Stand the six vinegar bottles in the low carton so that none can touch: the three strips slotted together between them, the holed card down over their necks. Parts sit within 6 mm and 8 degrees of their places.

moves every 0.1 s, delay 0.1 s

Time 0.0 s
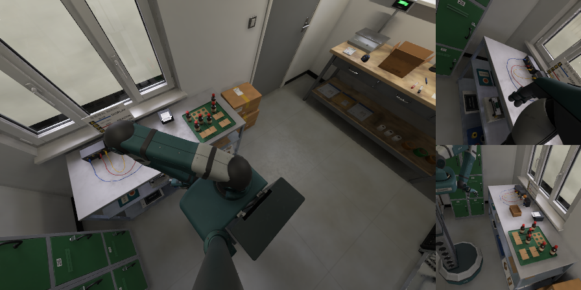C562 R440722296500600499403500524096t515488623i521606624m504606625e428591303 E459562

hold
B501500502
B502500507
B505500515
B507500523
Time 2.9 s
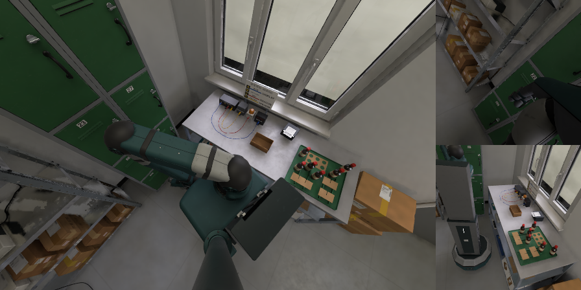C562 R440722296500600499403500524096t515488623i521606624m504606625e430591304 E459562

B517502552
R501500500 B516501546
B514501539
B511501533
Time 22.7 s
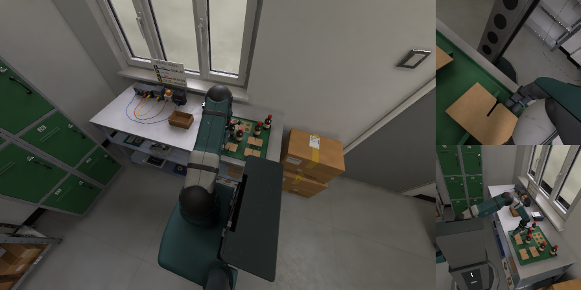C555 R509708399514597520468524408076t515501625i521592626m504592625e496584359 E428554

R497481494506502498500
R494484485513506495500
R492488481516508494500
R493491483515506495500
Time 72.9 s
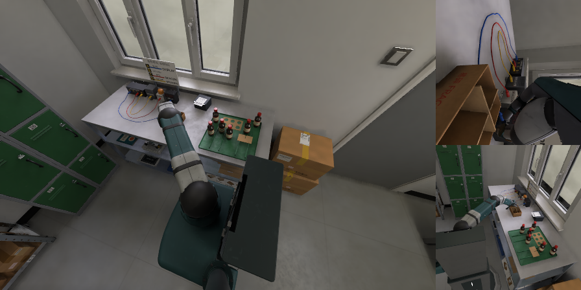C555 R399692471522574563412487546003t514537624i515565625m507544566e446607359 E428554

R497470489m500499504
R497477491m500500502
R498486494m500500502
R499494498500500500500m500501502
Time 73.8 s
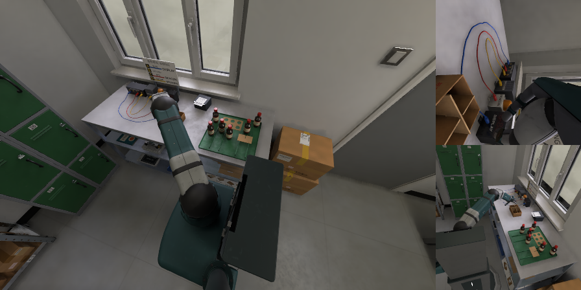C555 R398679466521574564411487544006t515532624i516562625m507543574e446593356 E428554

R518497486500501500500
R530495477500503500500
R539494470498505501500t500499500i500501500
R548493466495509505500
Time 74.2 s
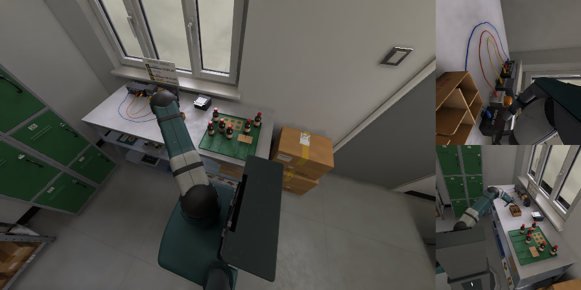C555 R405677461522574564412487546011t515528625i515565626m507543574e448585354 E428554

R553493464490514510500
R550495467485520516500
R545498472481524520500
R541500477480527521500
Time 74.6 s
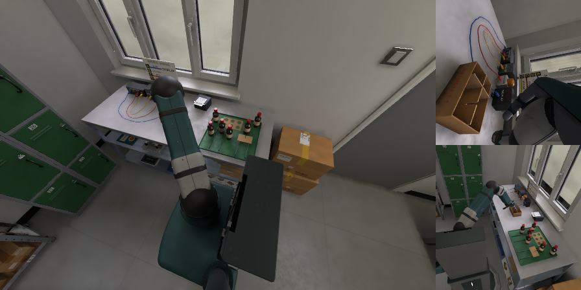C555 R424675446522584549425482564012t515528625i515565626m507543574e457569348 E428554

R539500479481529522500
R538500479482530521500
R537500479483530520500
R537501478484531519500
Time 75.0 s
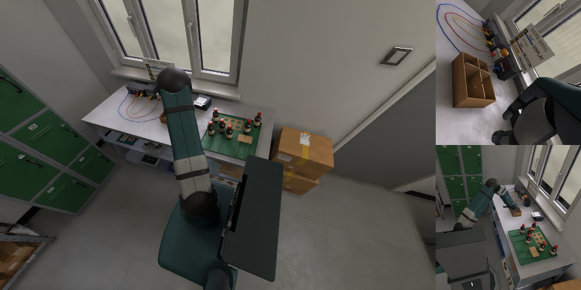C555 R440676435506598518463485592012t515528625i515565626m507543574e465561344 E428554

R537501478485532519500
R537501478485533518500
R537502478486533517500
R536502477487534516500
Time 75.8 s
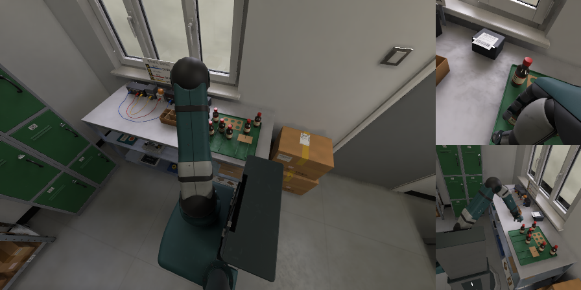C555 R467677414458590497554527580012t515528625i515565626m507543574e479552338 E428554

R535502475490536512500
R534502475490536511500
R534502475490536510500
R533502475490537509500
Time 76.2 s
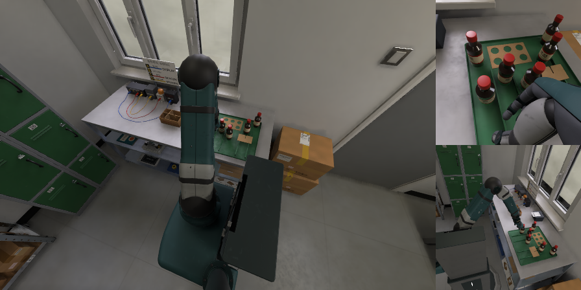C555 R481677404444582512579549537012t515528625i515565626m507543574e485549334 E428554

R532502474490537509500
R532502475490537508500
R532502476490538507500
R532503477490538506500
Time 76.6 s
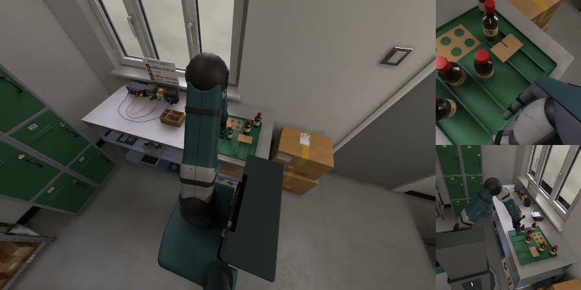C555 R494678394445577532578561485012t515528625i515565626m507543574e490547330 E428554

R533504481491538505500
R538510492491538504500
R543516504491537503500
R545523520492533502500
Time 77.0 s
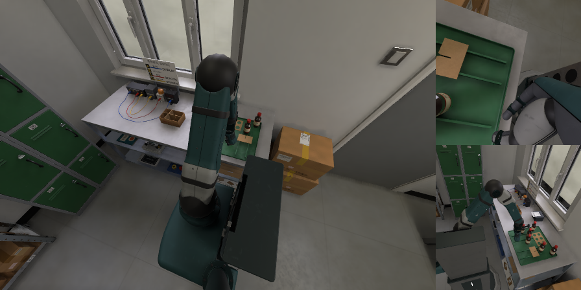C555 R509680388462579548551561439012t515528625i515565626m507543574e496548331 E428554

R545527530493528501500
R541528533495522501500
R536525531496518500500
R527518524498513500500
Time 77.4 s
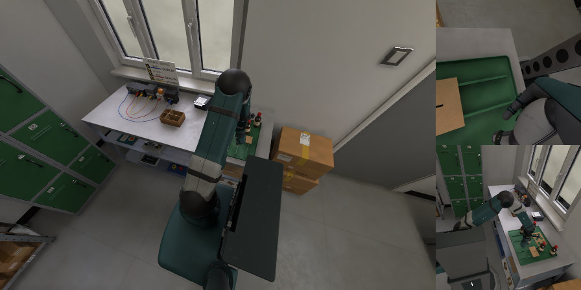C555 R528691398481584551519554418012t515528625i515565626m507543574e507563342 E428554

R517511516499509500500
R508505508
hold
R500500501
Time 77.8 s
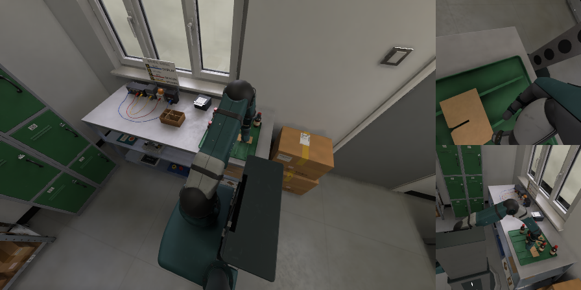C555 R537697405489586550507551414012t515528625i515565626m507543574e512573348 E428554

R500500500500500500500
hold
R500501500
R500505502499500500500
R500510505498500501500
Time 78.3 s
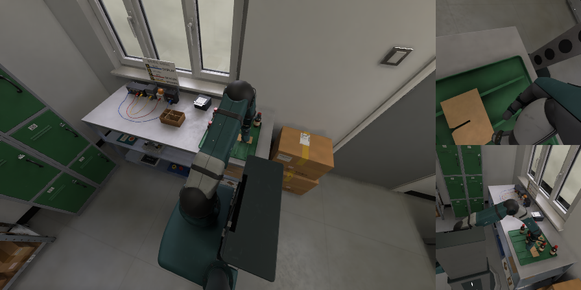C555 R537697406489586550506551414012t515528625i515565626m507543574e512573348 E428554

R501516507496501501500
R501519508496501502500
R501517507496501501500
R501513505497500501500
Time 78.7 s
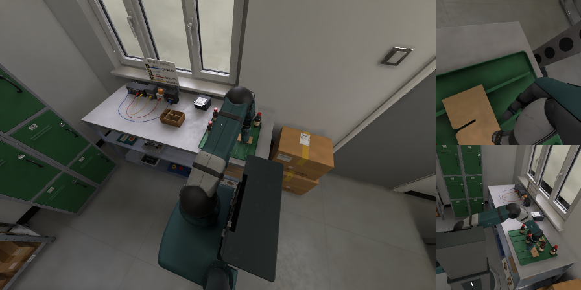C555 R538704408487588546505547412012t515528625i515565626m507543574e513581352 E428554

R501511502
R501512501500500500500
R501511502
R501508503
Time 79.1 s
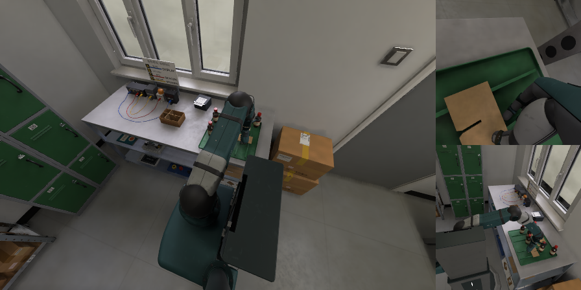C555 R538709410486589544504545411012t515528625i515565626m507543574e514587354 E428554

R501504504
R501502504
R501501503
hold
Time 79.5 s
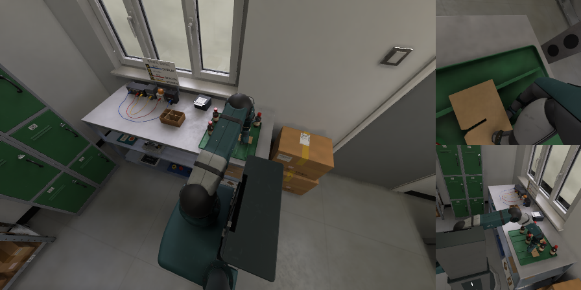C555 R539711411487589544504545411011t515528625i515565626m507543574e514590355 E428554

hold
Ri500501500
Rt500506500i500495500
hold
Rt500506500i500497500
Rt500508499i500500499
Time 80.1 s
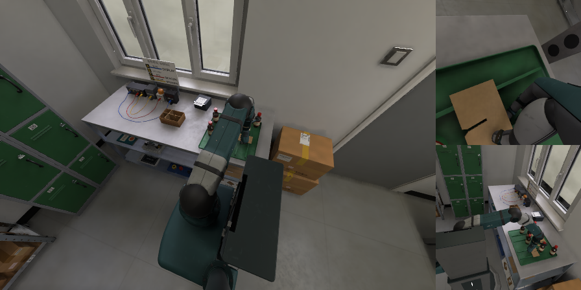C555 R539711411487589544504545411010t515529625i515563626m507543574e514590355 E428554

Rt500509499
Rt500510499
hold
Rt501511499i500499500
Rt501512499
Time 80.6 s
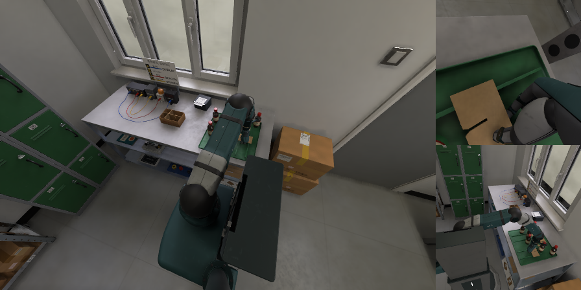C555 R539711412487588545504546411008t514531626i515565626m507543574e514589355 E428554

Rt501510497i501496499
Rt502517494i502488497m500500498
Rt503523491i503482494m500500497
Rt503525491i503480494m500500497
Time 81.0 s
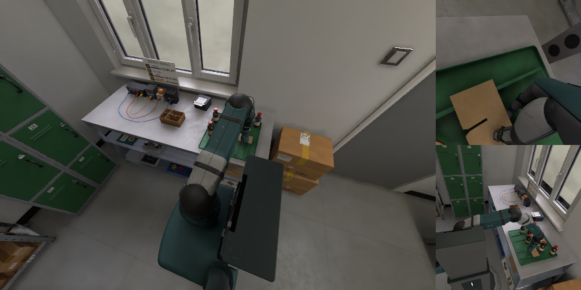C555 R539710412487588545504546411006t514533626i515565626m507544573e514589355 E428554

Rm500500497
R498503500i503482494m500500497
Rm500500497
R498503501
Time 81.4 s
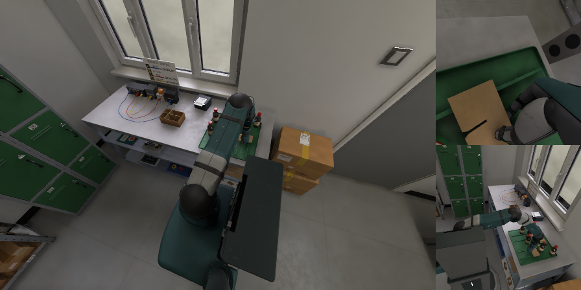C555 R539710412487588546504546412004t513535625i516563625m507544569e514589355 E428554

R498498503m500500497
R499493505
R500490507m500500497
R500488507t507515494m500500497
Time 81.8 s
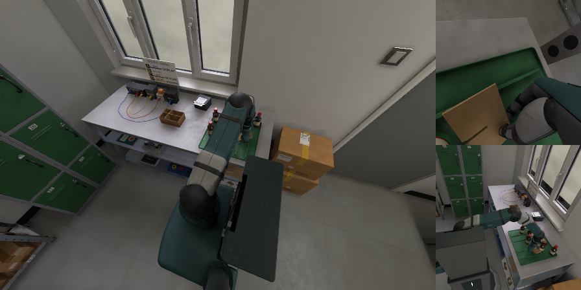C555 R539708412487588545504546411000t509543623i517557624m507544566e514588355 E428554

R501486506
R501484506t509510497m500501499
R501482505
R500478502500499500500t508511496i501489496
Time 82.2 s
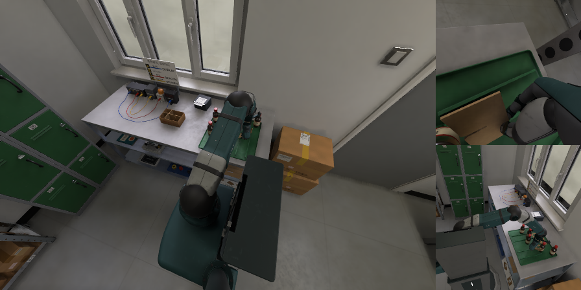C555 R540702415487589544504545411000t511545622i517556623m507544563e514586354 E428554

R499474497t507510497i500492497
R497471490501497500500t506505499i500497499m500501499
R492472476505488500500t506503499i500499500
R487475463509479500500t505505498i500498499
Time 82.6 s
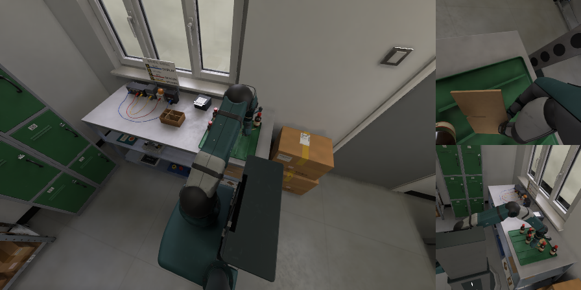C555 R539691412485588546508547412000t513543623i516556624m507545562e512578351 E428554

R483479453512472498500t502507497i500495498
R481483450513469497500t501508497i501492497
R482487453511470496500t501509497i502490497
R484489459508473495500t501511496i502489496
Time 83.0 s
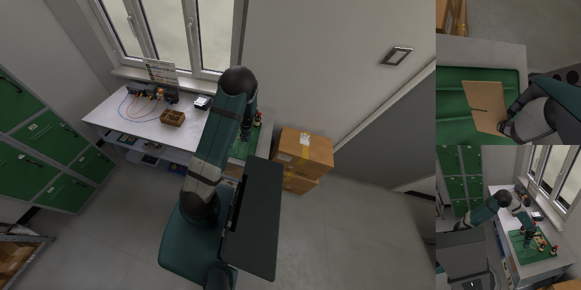C555 R531682393468580551543560432000t516544623i516557624m507546562e508556336 E428554

R488492469506480496500t501513495i502488495
R492495480504487497500
R496498490501493498500i502487495
hold
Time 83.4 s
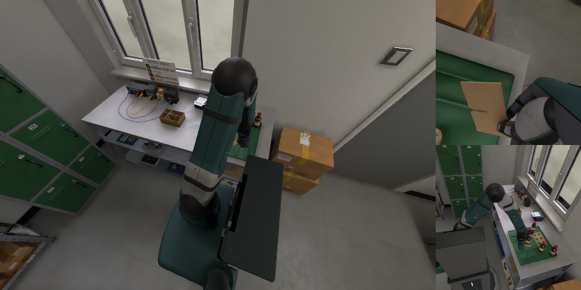C555 R526679381459578547562562452000t516544623i516557624m507546562e504547325 E428554

Rt500507497i501493497
Rt499503499i501497499
R499500501500499500500
R495500505501495499500
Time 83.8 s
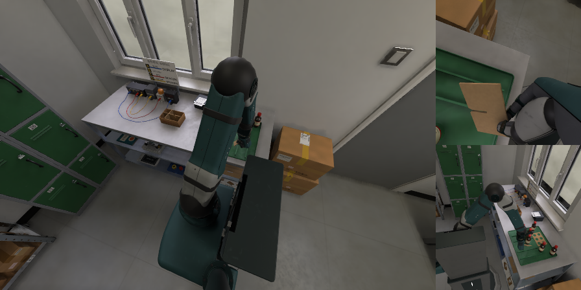C555 R526679381459578547562562452000t515543623i516557624m507546562e504547325 E428554

R489499510502489498500
R481499516504480496500
R473499522505472494500
R467499527506467493500i500495498
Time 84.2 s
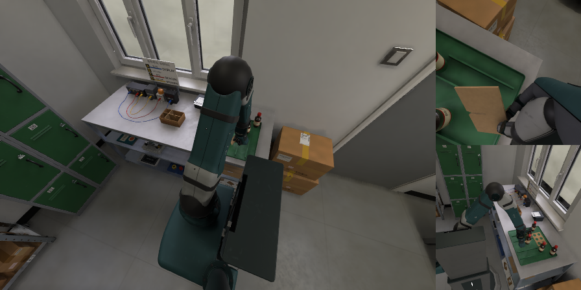C555 R520678386452578540574560470000t515543623i517557624m507546562e502547326 E428554

R464498530506465492500t500506498i501493498
R461498531506463491500t499508497i501491497
R460498531507463490500t500510496i502490496
R459498532507463490500t501512496i502489496
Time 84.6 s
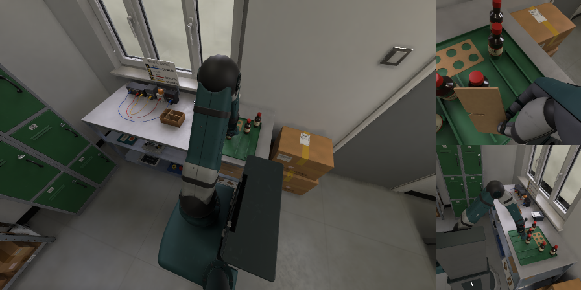C555 R505678397446582520584551517000t514543623i516557624m507546562e496548330 E428554

R458498532507463489500t501513495i502487495
R457498532508464489500
R456497532508464488500t501513495
R456497531509464487500
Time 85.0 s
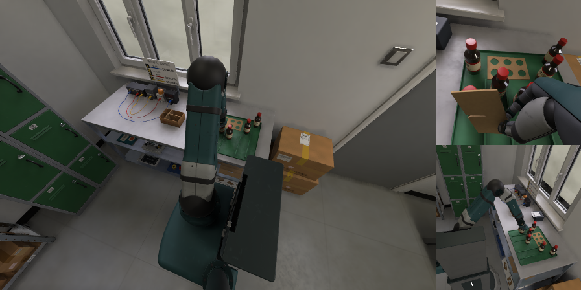C555 R486677412457590499565532569000t514544623i516556624m507546562e487551337 E428554

R455498531509465487500
R454498530509466486500
R454498531510466486500
R454498530511466485500
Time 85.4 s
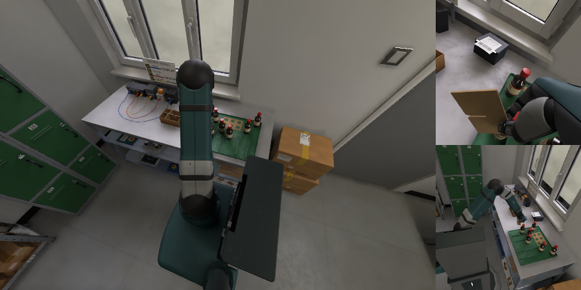C555 R471677423475597494531514594000t514544623i516556624m507546562e481554340 E428554

R453498530512467484500
R452498530513467483500
R452499530513468483500
R452499530514469482500
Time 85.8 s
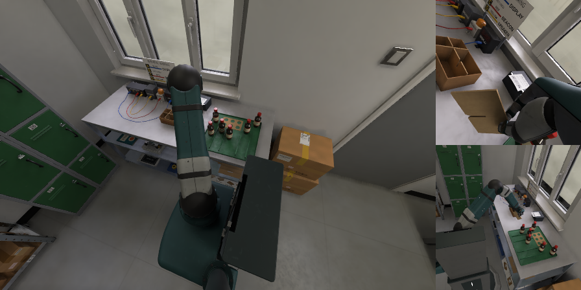C555 R453676436500600505484495599000t513544623i516556624m507546562e472560345 E428554

R452499530515469481500
R451499530516470481500t501513495i503486494
R452500530517471481500
R452501530518472480500
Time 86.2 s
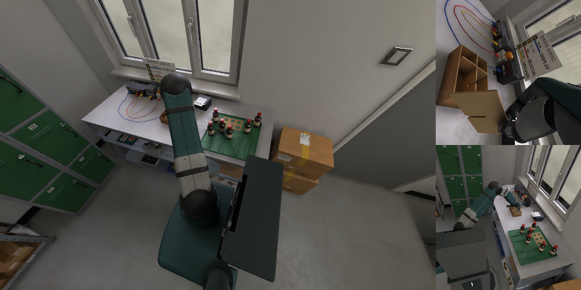C555 R434676450520593530440487579000t513544623i517556624m507546562e463568350 E428554

R452501530519473479500
R455503527518476481500
R462506523516481483500
R476512515511488489500
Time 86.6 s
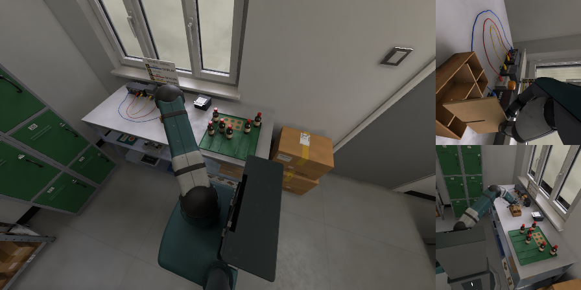C555 R416676463528574561413492549000t513544623i518556624m507546562e454580354 E428554

R489516506505495496500
R496512501
Rt502507497i500492497
Rt501503499i499496499
